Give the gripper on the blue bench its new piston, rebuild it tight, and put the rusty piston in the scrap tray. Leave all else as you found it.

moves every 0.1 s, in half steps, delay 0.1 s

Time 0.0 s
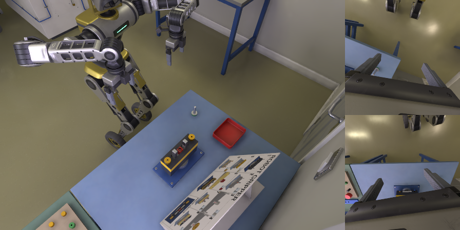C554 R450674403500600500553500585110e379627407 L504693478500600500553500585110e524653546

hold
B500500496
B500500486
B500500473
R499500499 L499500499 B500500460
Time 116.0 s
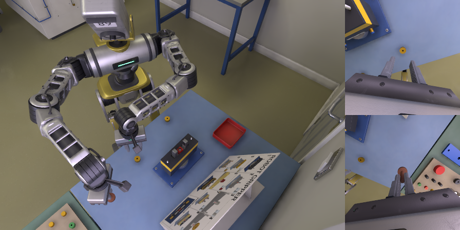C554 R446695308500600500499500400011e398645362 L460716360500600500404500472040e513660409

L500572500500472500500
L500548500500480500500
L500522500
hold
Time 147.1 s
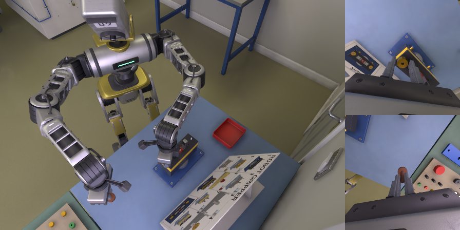C554 R446695308500600500499500400011e398645362 L495708345500600500518500598035e521658412

L499434523500482500500
L499444547500468500505
L499468578500462500500
L498490600500462500500
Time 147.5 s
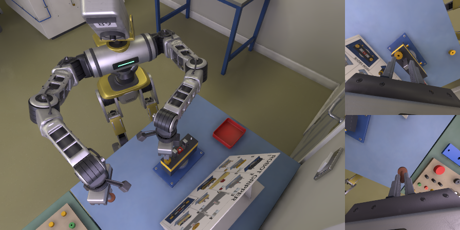C554 R446695308500600500499500400011e398645362 L495696350500600500506500600040e525653415

L499500608500462500500
L497502609501460501500
L496502610501460501500
L496502610501462501500
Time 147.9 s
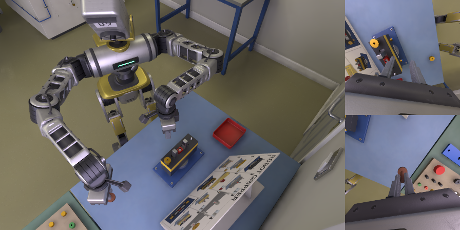C554 R446695308500600500499500400011e398645362 L494695372500600499477501597040e541651427

L497502609501462501500e543488555
L496506605503460500500
L498514595503460500500
L499526584501462501500
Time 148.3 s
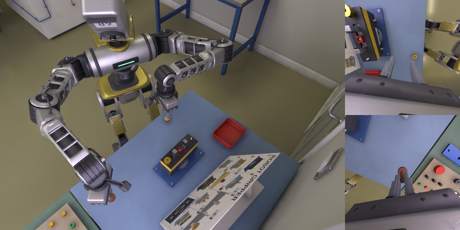C554 R446695308500600500499500400011e398645362 L494696398501600499447501585040e553649441

L497542569501462501500
L498556555501462501500
L499570538501462501500
L498582525501462501500
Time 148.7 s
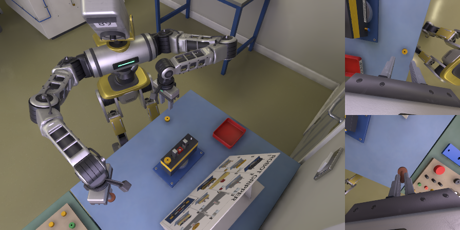C554 R446695308500600500499500400011e398645362 L494706412500600499425501566040e558654447

L499594514501462501500e503538495
L500594506500464500500
L500578500500472500500
L500554500500480500500
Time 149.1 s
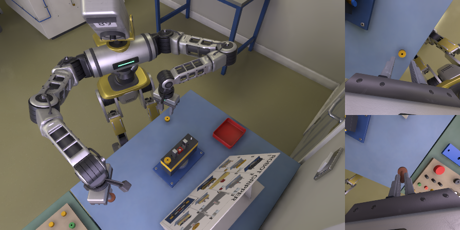C554 R446695308500600500499500400011e398645362 L493723415500600500411500546040e558660446

L500526500500490500500
hold
L500500500
hold
L500502500
L503510500
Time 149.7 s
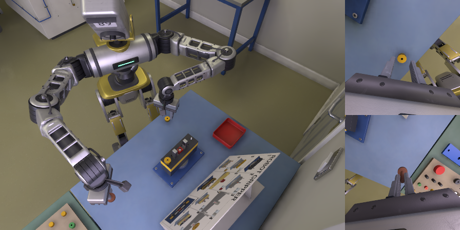C554 R446695308500600500499500400011e398645362 L493731415500600500407500537040e558664445

L503520500
L503524500
L501524501
L500520500
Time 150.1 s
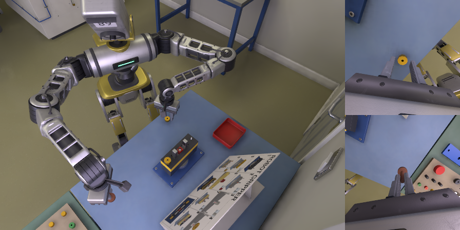C554 R446695308500600500499500400011e398645362 L494734415500600500407500537040e558667445

L500516500
L500508500
L500502500500498500474
hold
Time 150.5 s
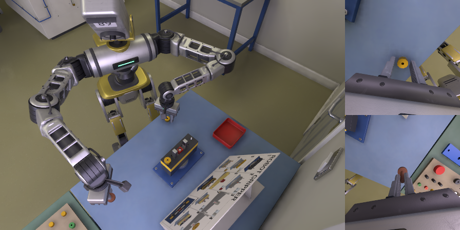C554 R446695308500600500499500400011e398645362 L494738415500600500407500537040e558669444

L500500500500500500500
hold
hold
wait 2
L500484500
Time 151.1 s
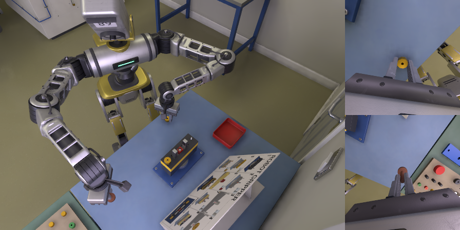C554 R446695308500600500499500400011e398645362 L494738414500600500407500537026e558669444

L500464500500496500500
L500436500500466500500e500460506
L500412500500434500500e501446510
L500400500500418500500e496442511
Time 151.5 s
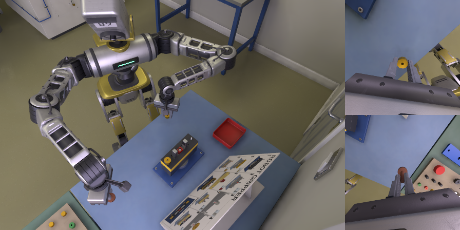C554 R446695308500600500499500400011e398645362 L494725414500600500401500513026e559661446

L502398496500412500500e496440514
L508402485501404501500
L516408473501398501500
L527424458500394500500
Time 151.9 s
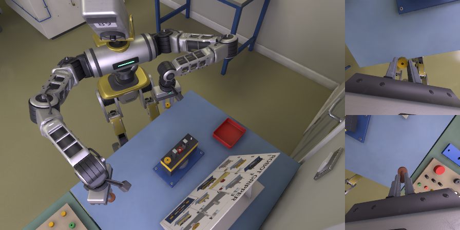C554 R446695308500600500499500400011e398645362 L495706412500600500412500453026e558652449

L535442443501394499500
L546464428501398499500
L552480417500402500500e487482488
L554492413499408499500
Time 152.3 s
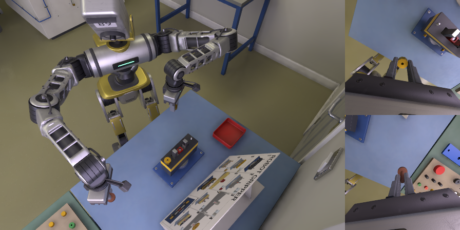C554 R446695308500600500499500400011e398645362 L504695399500600501470501405026e556645449

L554498410499412499500
L554502410499412499500
L552508414497412500500
L542530433499414499500
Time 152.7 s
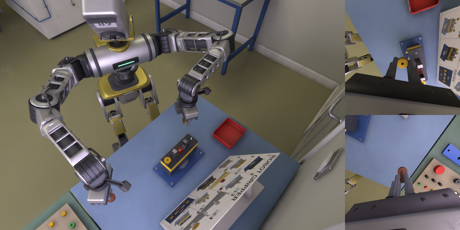C554 R446695308500600500499500400011e398645362 L516694377499600501544501410026e551643441

L528550456499420499500
L513552478499450499500
L505542493
L500524500
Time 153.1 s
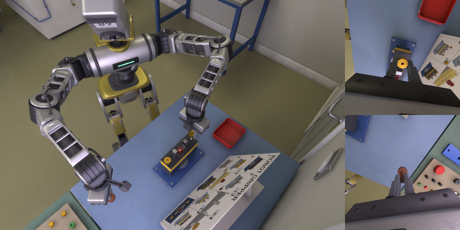C554 R446695308500600500499500400011e398645362 L520704371500600500575500434026e550647437

L499508501
hold
hold
L500508500
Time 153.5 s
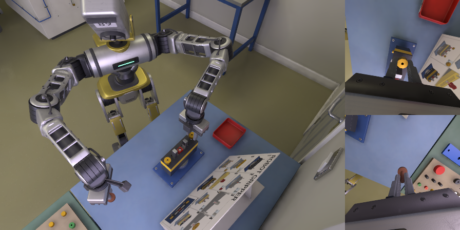C554 R446695308500600500499500400011e398645362 L520705372500600500574500433026e550647437

L500516500
L500518500
L500512500
L500506500
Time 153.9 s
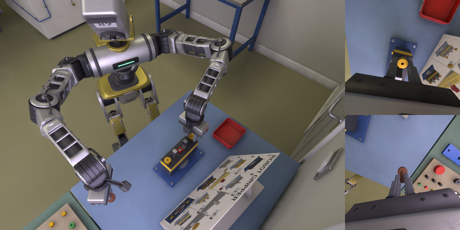C554 R446695308500600500499500400011e398645362 L520709372500600500574500433026e550649437

L500502500499506501500
L500502500499548501500
L500504500500594500500e503506500
L500504500500616500500
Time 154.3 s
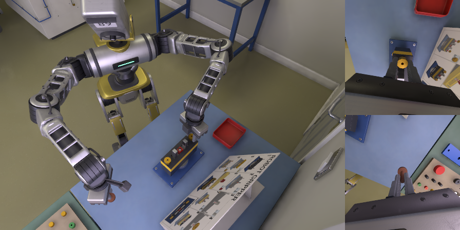C554 R446695308500600500499500400011e398645362 L520709372500600500556500417026e550649437

L500504500500620500500
L500504500500622500500
L500504500500622500500
L500504500500620500500
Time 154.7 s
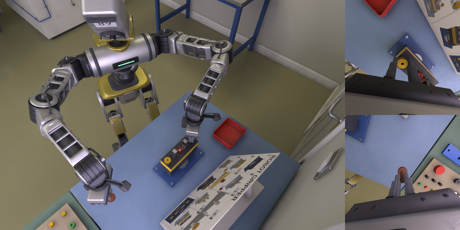C554 R446695308500600500499500400011e398645362 L520709372500600500460500408026e551652437

L500502500500620500500
L500504500500622500500e503506503
L500504500500622500500
L500504500500620500500
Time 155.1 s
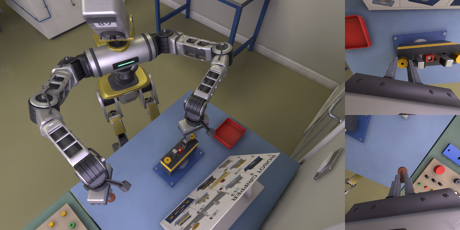C554 R446695308500600500499500400011e398645362 L520709372500600500404500474026e551654437

L500504500500620500500
L500504500500622500500
L500504500500622500500
L500504500500622500500
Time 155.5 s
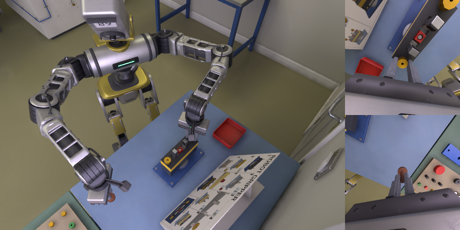C554 R446695308500600500499500400011e398645362 L520709372500600500419500559026e552657437

L500504500500620500500e501504501
L500504500500620500500
L500504500500622500500
L500504500500622500500
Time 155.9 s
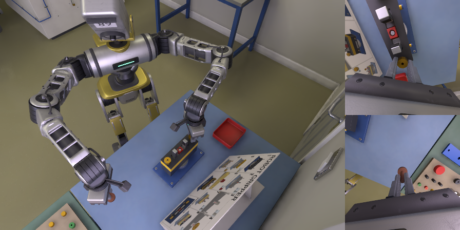C554 R446695308500600500499500400011e398645362 L520709372500600500484500599026e552657436

L500504500500620500500
L500504500500620500500
L500502500500622500500
L500504500500622500500e501502501
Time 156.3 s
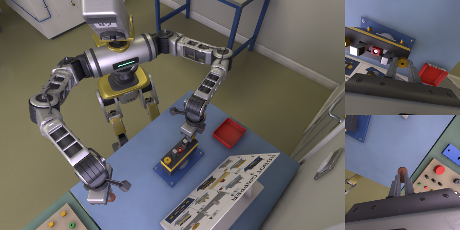C554 R446695308500600500499500400011e398645362 L520709372500600500567500574026e552659436

L500504500500620500500
L500504500500620500500
L500504500500612500500
L500504500500572500500
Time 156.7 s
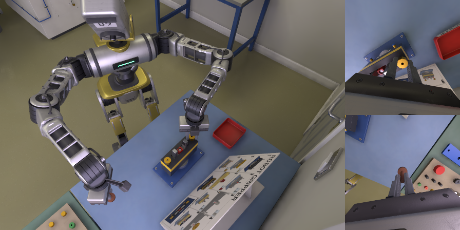C554 R446695308500600500499500400011e398645362 L520709372500600500600500494026e552660436

hold
hold
hold
L500500500
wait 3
L500502500500450500510
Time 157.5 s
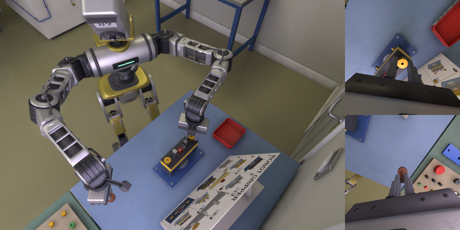C554 R446695308500600500499500400011e398645362 L520709372500600500596500474026e552661436

L500502500500402500509
L500502500500382500500
L500500500500380500500
L500500500500380500500
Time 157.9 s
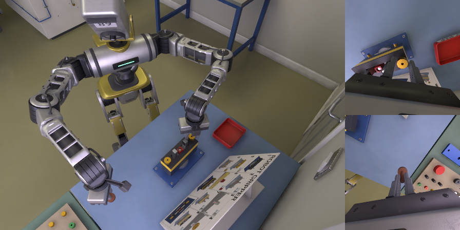C554 R446695308500600500499500400011e398645362 L520709372500600500591500541035e552661436

L500500500500380500500e500488503
L500500500500380500500
L500500500500380500500
L500500500500380500500
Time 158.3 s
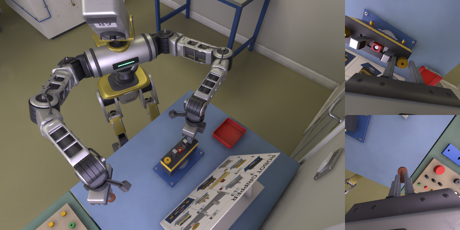C554 R446695308500600500499500400011e398645362 L520709372500600500535500594035e552659436

L500500500500382500500
L500500500500382500500
L500500500499380499500
L500500500499380499500e500488503
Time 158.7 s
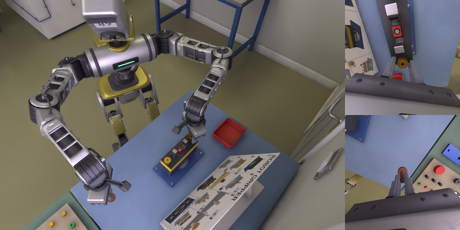C554 R446695308500600500499500400011e398645362 L520709372500600500449500586035e552658436

L500500500500380500500
L500500500500380500500
L500500500500380500500
L499500501499380501500
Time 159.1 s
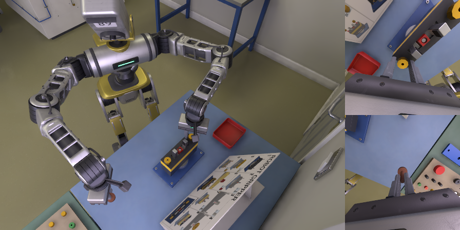C554 R446695308500600500499500400011e398645362 L520709372500600500401500514035e552656436

L500500500499380501500e499488501
L501500501500380500500
L500498500500380500500
L500500500500380500500
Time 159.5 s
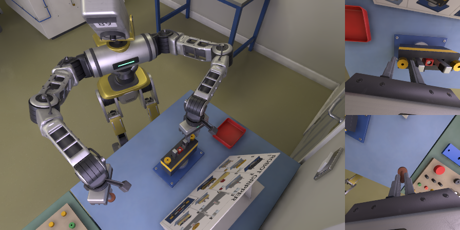C554 R446695308500600500499500400011e398645362 L520709372500600500436500423035e552654437

L500500500500382500500
L500500500500382500500
L499500501500388500500e496484501
L499500501500430500500
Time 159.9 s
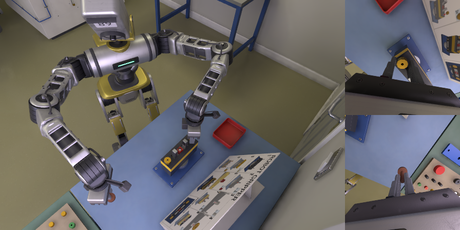C554 R446695308500600500499500400011e398645362 L520709372500600499508499400035e551653437

L500498500500482500479
L500500500501546501500
L500500500501594501500
L500500500500616500500
